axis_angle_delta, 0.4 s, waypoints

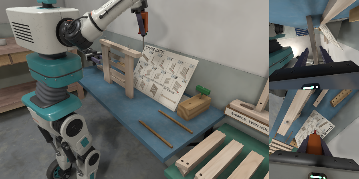R 478 -258 378, 19 -18 -97, 95 27 13, 42. L 427 64 140, -27 -96 0, 96 -27 0, 50. Base. Camera -370 -837 563, 69 53 -49, 61 -79 1

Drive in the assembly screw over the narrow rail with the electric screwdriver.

right position: 0.0 0.0 0.1; gripper: 3.2
left position: -3.2 -10.9 0.0; rotation: -0.05 0.07 1.00 0.9
